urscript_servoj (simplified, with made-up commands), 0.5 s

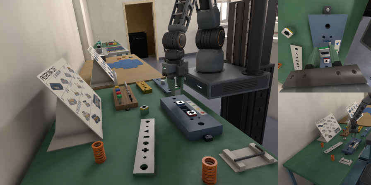R joints -35 14 134 0 32 -65, 326 183 116, 0 0 -100, -98 -18 0, 30. Torso joints 569. Base. Camera 592 870 371, -14 -93 -34, -98 19 -11
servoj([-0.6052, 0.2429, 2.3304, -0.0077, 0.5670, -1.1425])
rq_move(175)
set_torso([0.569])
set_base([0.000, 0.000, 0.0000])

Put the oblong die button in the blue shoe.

servoj([-0.7430, 0.3890, 2.2474, 0.0151, 0.5041, -0.8427])
rq_move(252)
set_base([0.000, 0.000, 0.0004])
